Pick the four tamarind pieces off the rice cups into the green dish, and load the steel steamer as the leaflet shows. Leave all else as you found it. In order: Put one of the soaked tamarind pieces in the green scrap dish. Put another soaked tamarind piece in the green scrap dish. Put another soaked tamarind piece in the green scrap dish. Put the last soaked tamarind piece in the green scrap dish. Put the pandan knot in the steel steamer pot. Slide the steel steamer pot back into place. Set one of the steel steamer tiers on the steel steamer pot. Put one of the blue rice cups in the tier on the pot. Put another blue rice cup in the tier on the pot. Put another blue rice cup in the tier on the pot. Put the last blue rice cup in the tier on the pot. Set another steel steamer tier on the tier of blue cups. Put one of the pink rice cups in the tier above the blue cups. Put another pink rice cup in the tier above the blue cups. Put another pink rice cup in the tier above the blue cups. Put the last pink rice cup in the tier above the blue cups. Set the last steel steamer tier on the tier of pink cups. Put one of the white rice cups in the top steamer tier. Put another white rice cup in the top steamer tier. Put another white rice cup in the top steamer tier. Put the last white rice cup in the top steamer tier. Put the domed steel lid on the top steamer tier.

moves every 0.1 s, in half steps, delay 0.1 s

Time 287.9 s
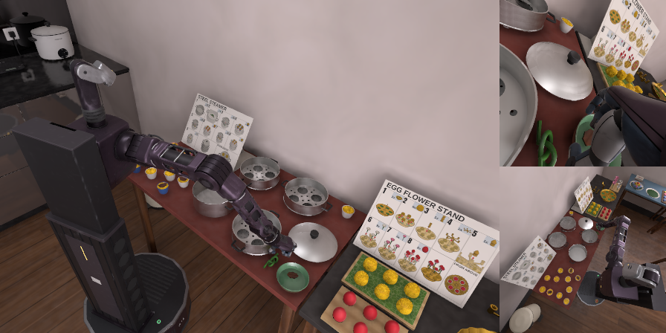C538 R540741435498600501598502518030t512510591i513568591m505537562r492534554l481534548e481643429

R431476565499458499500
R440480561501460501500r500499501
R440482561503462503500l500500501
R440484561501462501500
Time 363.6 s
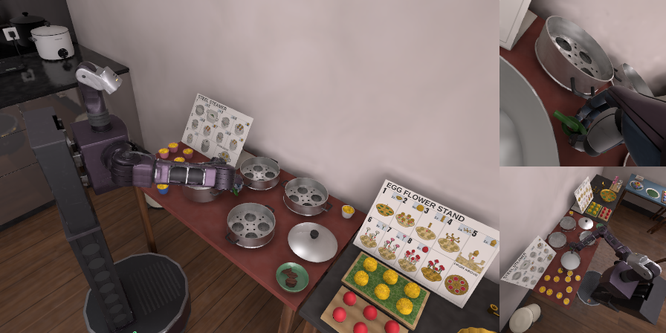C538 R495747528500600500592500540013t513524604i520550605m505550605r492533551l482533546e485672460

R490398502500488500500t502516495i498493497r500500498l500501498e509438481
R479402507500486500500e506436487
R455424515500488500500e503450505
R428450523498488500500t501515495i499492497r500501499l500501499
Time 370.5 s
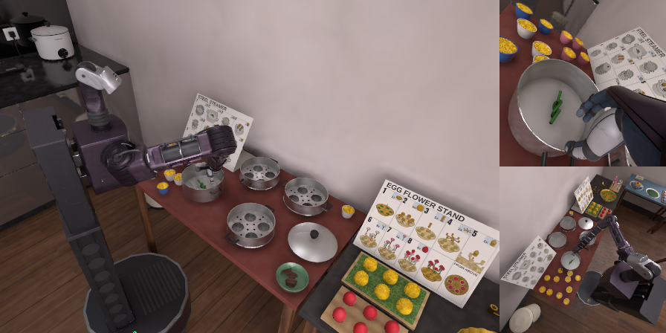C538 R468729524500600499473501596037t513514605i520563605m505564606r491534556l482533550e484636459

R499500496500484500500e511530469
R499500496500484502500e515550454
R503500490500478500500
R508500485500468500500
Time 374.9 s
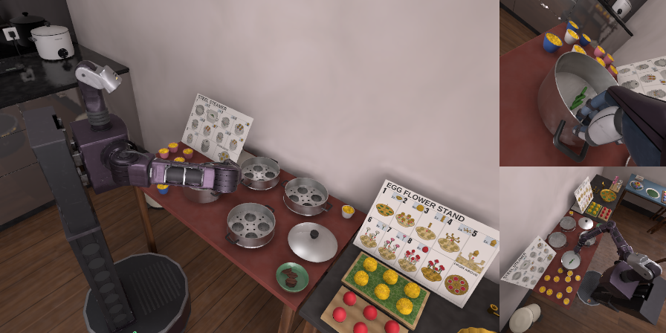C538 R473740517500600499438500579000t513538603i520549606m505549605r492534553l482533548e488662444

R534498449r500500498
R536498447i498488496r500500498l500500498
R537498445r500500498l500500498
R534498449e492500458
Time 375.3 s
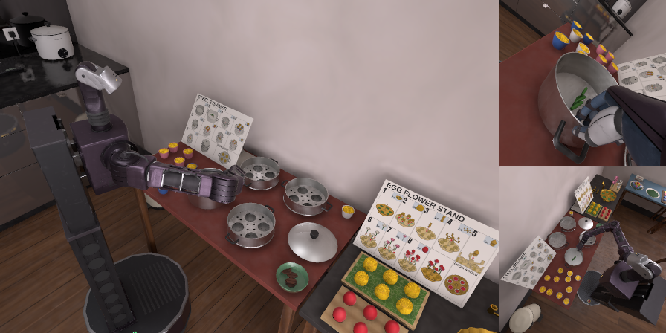C538 R479740508500600500438500579000t513537603i520548605m504548605r492534552l483533546e487664434

R527498458m500490495r500500498l500501498e494492471
R521498471e495496479
R513498480
R506498487r500501499l500501499
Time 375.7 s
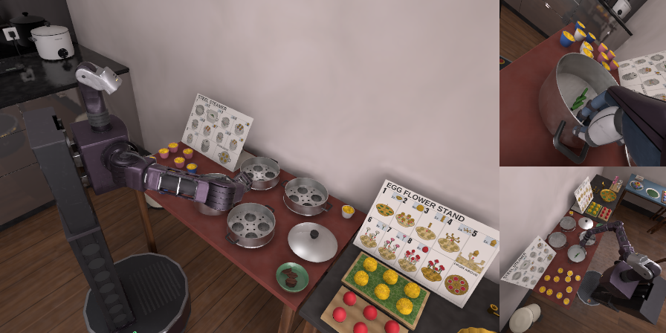C538 R486740498500600500438500579000t513537603i519548606m504548605r492533549l482533544e485664427

R501498494
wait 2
Rt501509497i500494498m500495498
Rt500501500i500500501m500499500
Rt500498500i500502500m500502500
R498498500t500496500i500504500m500504500
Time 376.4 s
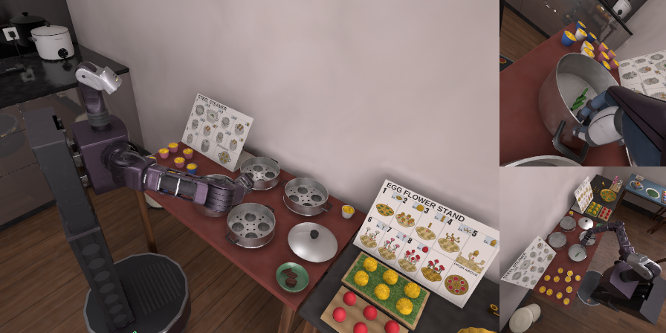C538 R488740496500600499438500579000t512536604i519549606m504548606r492534548l482534543e485664426

Rt500488500i500512500m500510500r500500502l500500501
Rt500475500i500522498m500522499r500500503l500499504
Rt500466500i500528499m501531499
Rt500471500i500523499m501525499r499501504l500499502
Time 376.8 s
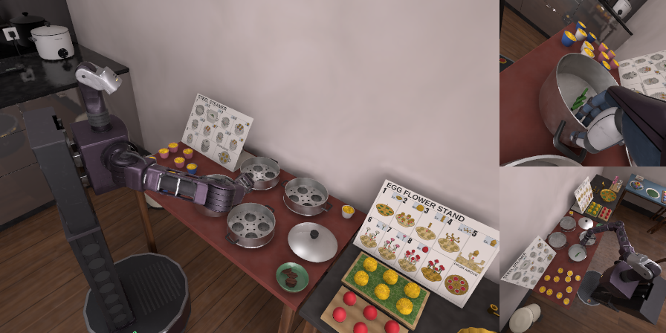C538 R488740496500600499438501579024t512524604i519561606m504559606r492534550l482534544e485664425

Rt500481500i501514500m501514500r500500503l500500501
Rr500500503l500500501
hold
Rr500500502l500500501
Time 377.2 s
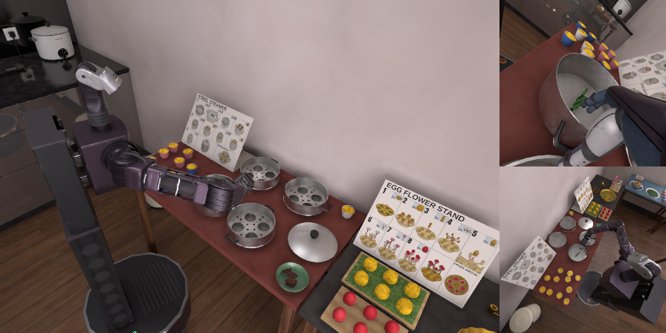C538 R488740496500600499438501579078t512494605i520585605m505584605r492534554l482533547e485664426

R498498502l500500501
R498496502l500500501
R498484502l501499502
R498464500
R505452507500506500500
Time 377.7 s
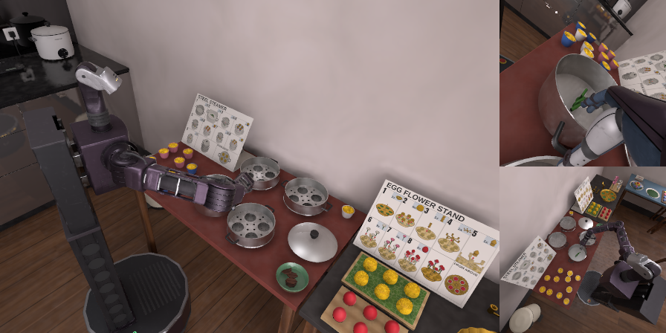C538 R488739496500600499438501579079t512494605i520585606m505584605r492534555l482533548e485663425

R517450521500518500500
R530458539500528500500
R541474551500532500500e509482532
R546486558500534500500e511484544
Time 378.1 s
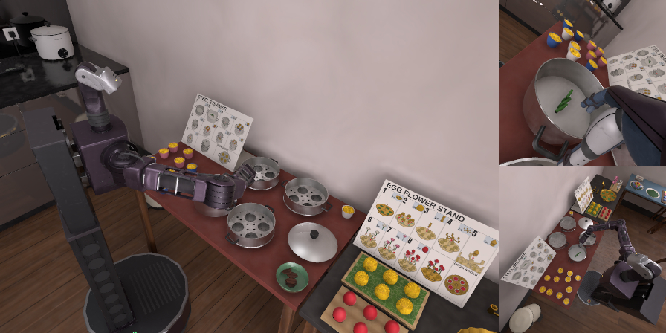C538 R491729500500600499448501585078t512494605i520585606m505584605r492534556l482532550e485659425

R549492560500536498500
R549496560500536498500
R550498558500536498500
R549498560500536498500
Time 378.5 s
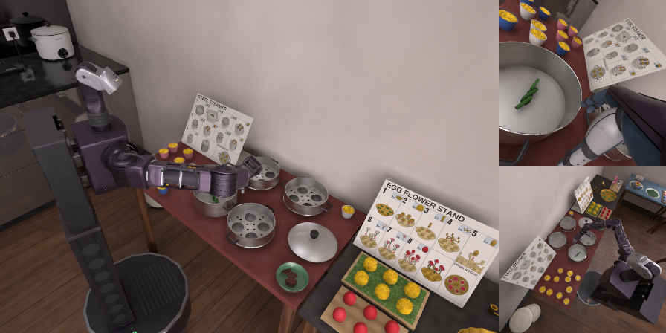C538 R502727512500600499471501596078t512494605i520585606m505584605r492534556l482532550e487657436

R549498560500536498500
R548500558500536498500e501496561
R546502556500534498500e498498564
R537506546500530498500e496502554
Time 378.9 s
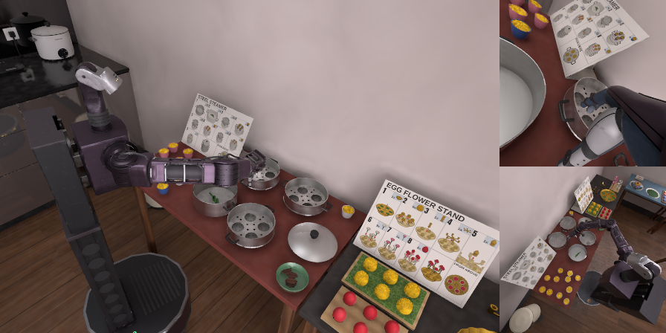C538 R512727525499600499497501600078t512494605i520585606m505584605r492534556l482532550e488657448

R525516532500524498500e496506542
R515516519500516498500e496510526
R505508509500508498500e498508510
Re500502502
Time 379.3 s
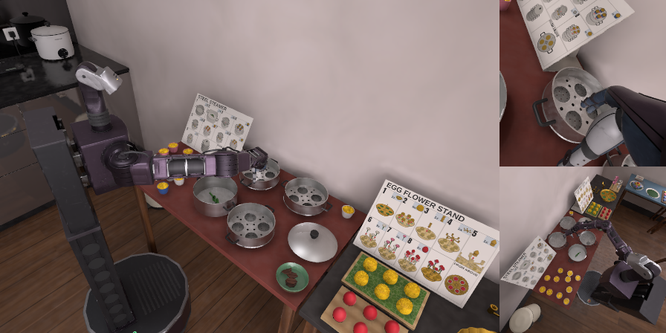C538 R518730532499600499513501599078t512494605i520585606m505584605r492534556l482532550e487658458

hold
R498498500
B502497505
B509489518
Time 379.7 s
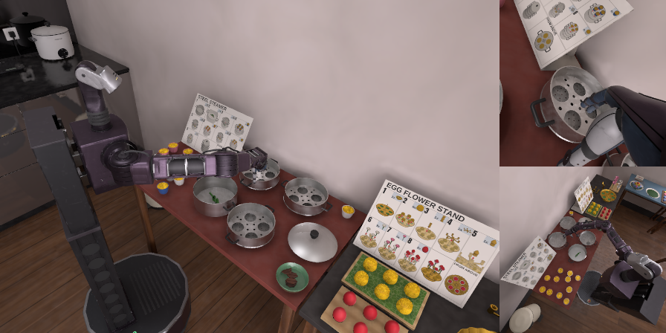C538 R519730533500600499515501599078t512494605i520585606m505584605r492534556l482532550e487658458

B518479536
B526470552
B530465560
B530465560
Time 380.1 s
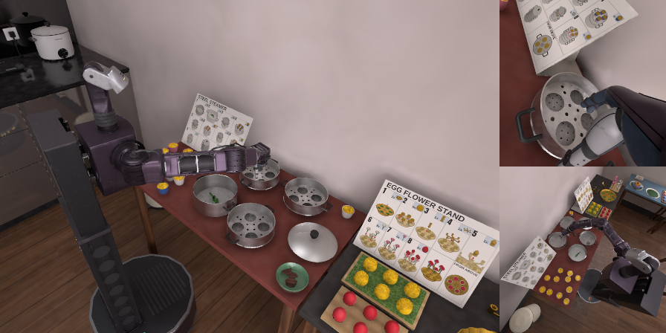C538 R522730544500600499506501600078t512494605i520585606m505584605r492534556l482532550e498658466

B526469552
B519477539
B509488521
hold
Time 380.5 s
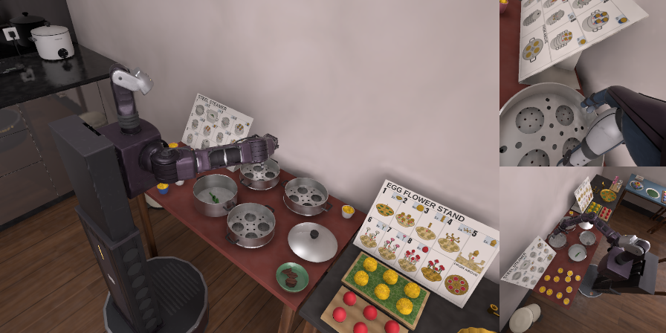C538 R526731562500600499490501600078t512494605i520585606m505584605r492534556l482532550e513658481

hold
hold
hold
hold
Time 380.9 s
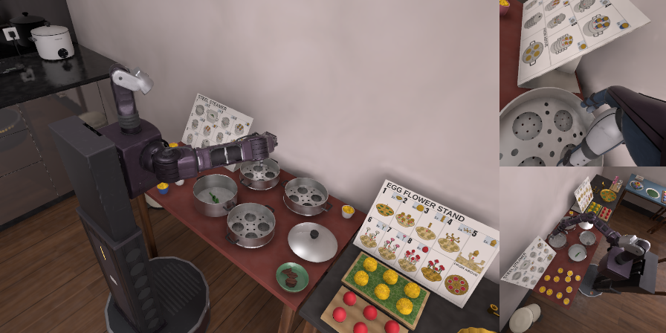C538 R525730563501600499489501599078t512494605i520585606m505584605r492534556l482532550e514658482

hold
hold
R496516498t500501500
R497538497t500507502i500497501m500497500r500500499l500501499
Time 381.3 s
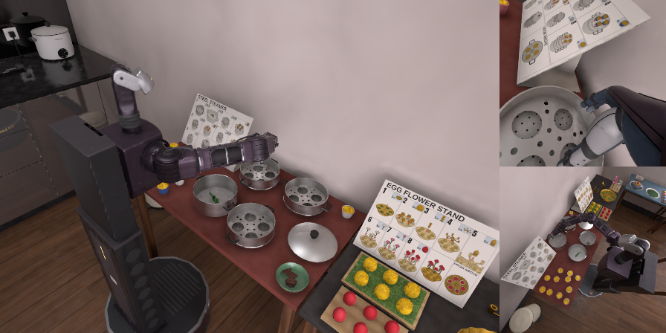C538 R526730563500600499489501599078t512494605i520585606m505584605r492534556l482532550e514658482

R496552498t500503501i500499500m500498500r500499500l500501500
R496554498t500499500m500501500
R496558498m500502500l500500501
R496562498
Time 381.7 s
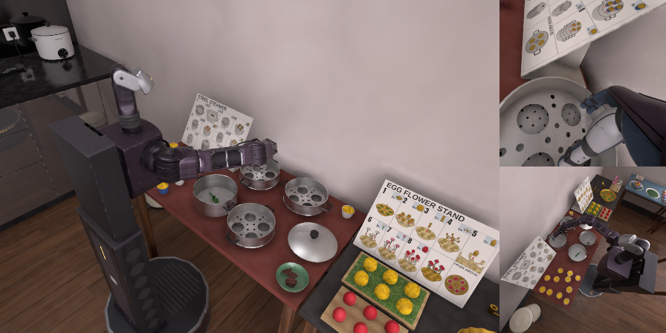C538 R525740562500600499489501599074t512497605i520583606m505583605r492534555l482533549e513665483

R498558499
R498548499
R496536498
R496522498
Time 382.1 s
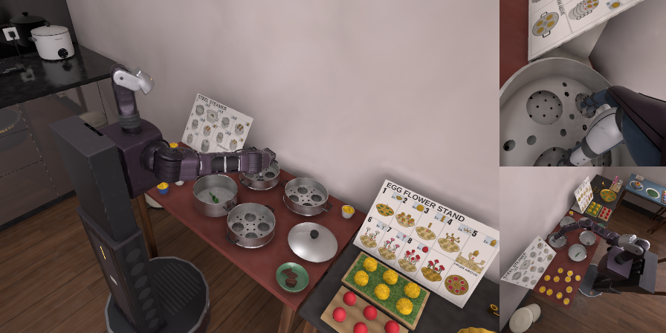C538 R525752562500600499489501599077t512495605i520584606m505584605r492533556l482533550e510676485

R497510501
hold
hold
hold
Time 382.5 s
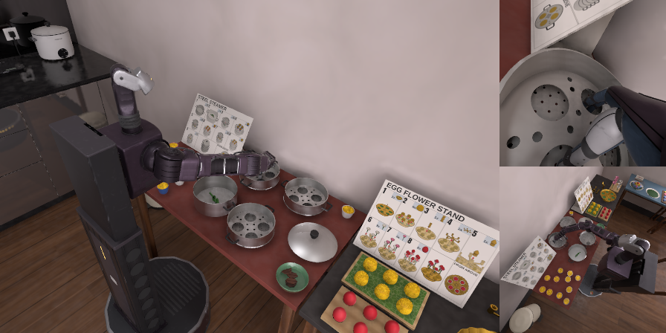C538 R525755562500600499489501599077t512495605i520584606m505584605r492533556l482533550e508679486

Rt500503500i500496500m500495500
hold
Rt500503500i500496500
Rt500503500i500497500m500495500
Rt500503500i500496500m500495500
Rm500495500
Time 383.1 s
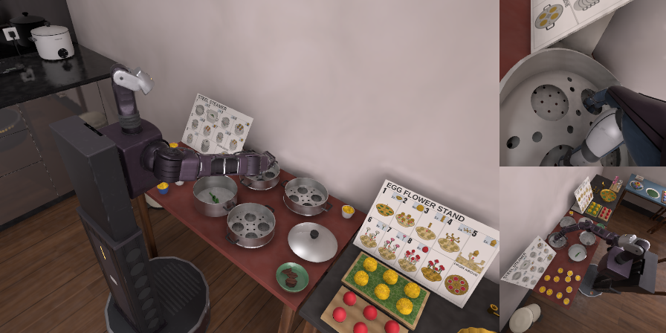C538 R525755562500600499489501599068t512499605i520579606m505579605r492533556l482533550e508679486

Rt500502500i500497500m500495500
Rt500502500i500497500m500495500
Rt500502500i500496500m500495500
Rt500502500i500501500m500495500
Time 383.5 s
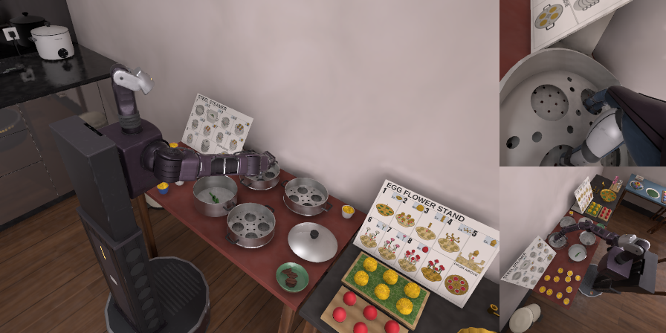C538 R525755562500600499489501599060t513501605i520576606m505573605r492533556l482533550e508679486

Rt500502500m500501500
Rt500502500i500503500
hold
Rt500502500
Rt500502500i500501500
hold
Rt500502500i500501500
Rt500502500
Ri500501500
Rt500498500m500499500
Rt500510499i500495500m500494499r500501499l500500499
Rt501522497i499489500m500489498r500500497l500500498
Rt502530494i499485500m500486497
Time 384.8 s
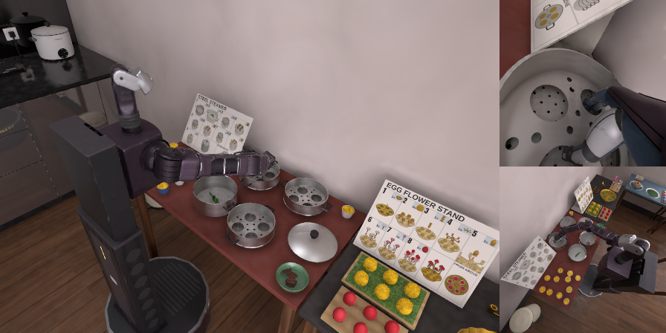C538 R525755562500600499489501599052t512509605i520575606m505570605r492534555l482533550e508679486

Rt502526495m500486497l501500498
R498486499500498500500t502528493i499483499m500482496r500500498l501500498
R498466499500496500500r500500498e512468499
R495442496500488500500r500500498l500500498e520454489
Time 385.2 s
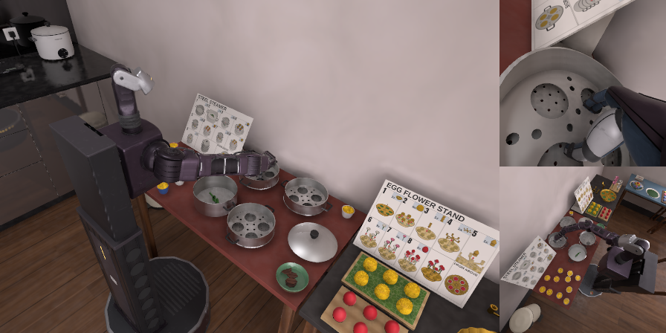C538 R525754562500600499488501599046t513512604i519572606m506568605r492533552l483533547e509679486

R490424487500476500500t502529493i500487499r500500498l500500498
R484418476500466500500
R479418463500462500500r500500498l500500498
R472426450500462500500
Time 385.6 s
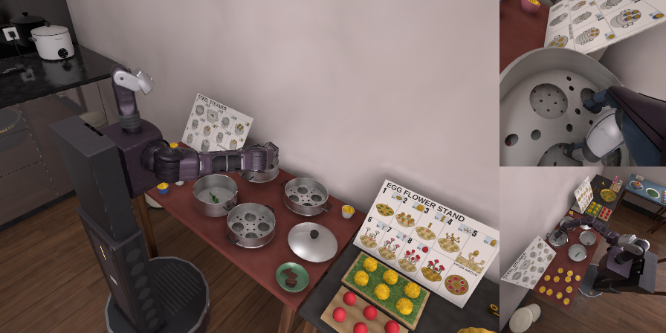C538 R523739559500600500470501595045t513512605i519571606m506568605r492533550l482533545e513669481

R465434441500462500500
R459444434499460502500m498483496r500501499l500501499e519466441
R455454432499460502500e514468443
R450460430497460501500
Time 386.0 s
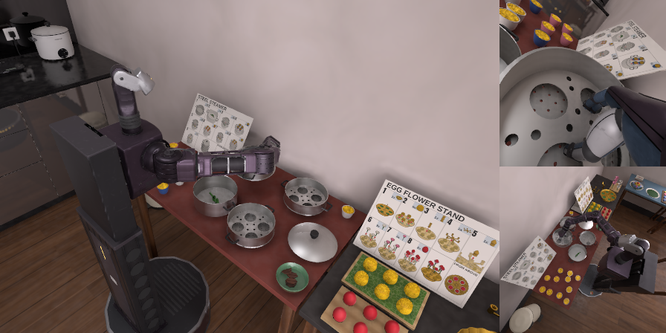C538 R516727546500600500445500583045t513512605i519571606m506567605r492534548l482534543e518661469

R445466430497460501500
R441474430499460502500t501529492i501487499m499484496r499501499l500501500
R438480433499462502500
R432484435499462502500e503490462
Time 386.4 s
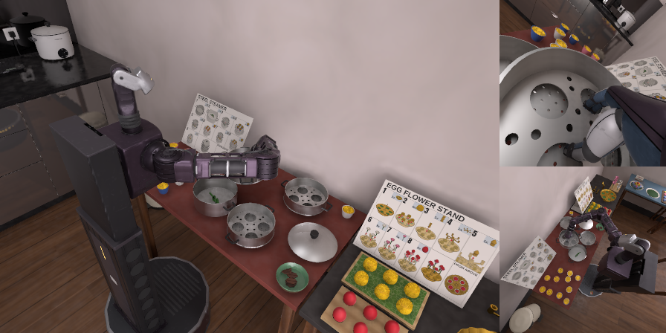C538 R506721531500600499424501565045t513511604i519571606m506567605r492535548l482535543e521657457

R426490439500460500500e500492470
R422496448500460500500e501498483
R419502456497460501500e502500496
R418510468497462501500e500504515
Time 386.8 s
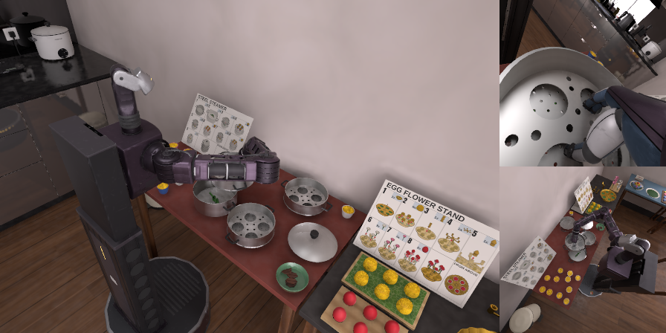C538 R491720519501600500409501541045t513511604i519571606m506567605r491535547l482535543e521655451

R418518484499464502500e500508530
R427526497499466502500e498516545
R448530504500474500500e496520544
R469524506500482500500e496514533
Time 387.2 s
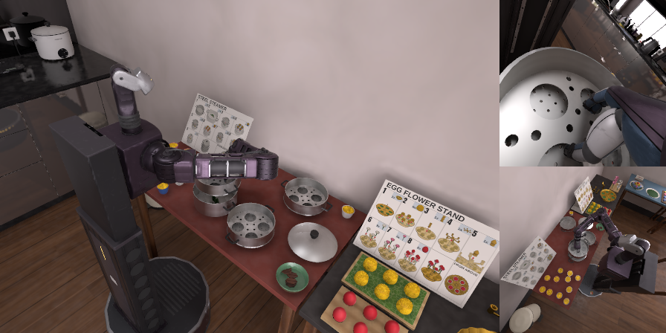C538 R475725516500600499401501516045t513511604i519571606m506567605r491535547l482535543e521657457

R486510503
hold
hold
R498512499
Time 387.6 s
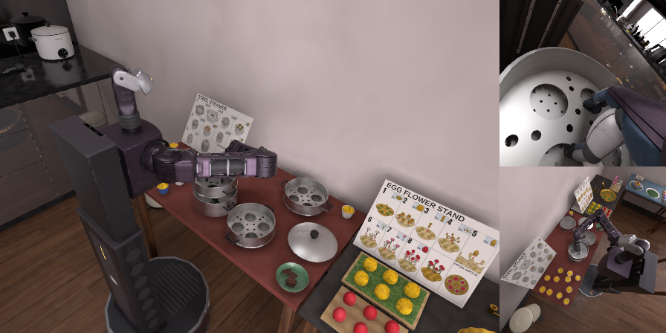C538 R473727516500600499401501511045t513511604i519571606m506567605r491535547l482535543e520659461

R499528502
R499530502
R498526499
R498520499500498500500
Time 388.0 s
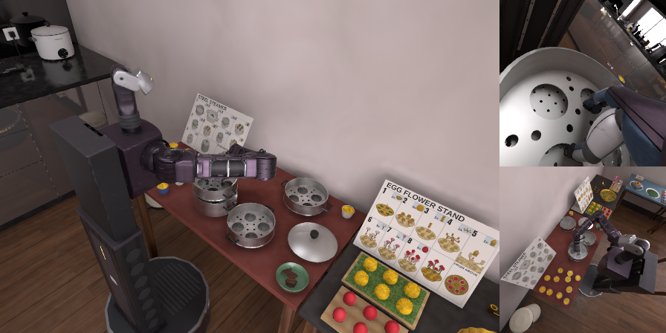C538 R473733517500600499401500511045t513511604i519571606m506567605r491535547l482535543e520662462

R498514499
R497508501
R496506498i501488499r500501499
R496502498
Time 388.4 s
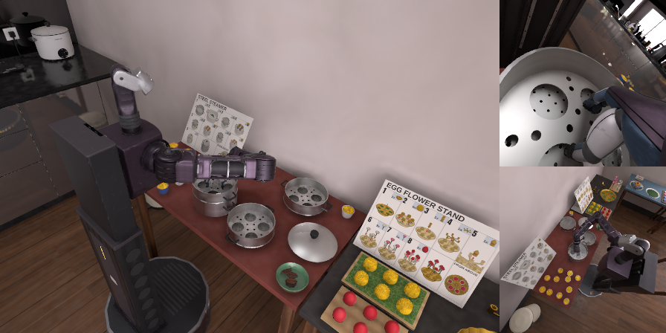C538 R473736517500600499401500510045t513511604i519571606m506567605r491535547l482535543e519664463

hold
R497498501
hold
R497500501t501522496i501491500m499488498
Rt500508499i500497500m499496499
R498498499t500499500i500501500m500501500
Rt500497500i500503500m500503500
